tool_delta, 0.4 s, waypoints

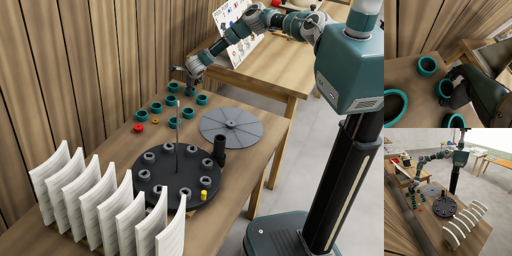R 38 1079 1560, 0 100 0, -2 0 100, 47, tips 15 13 125, 24 76 126, 6 75 126, -10 40 66, -22 39 60. Base. Camera 1801, 3 64 76, 100 -4 0

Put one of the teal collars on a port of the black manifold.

R500500500500500500482t501520497i499491499m500491498r500500497l501500497 B500500500
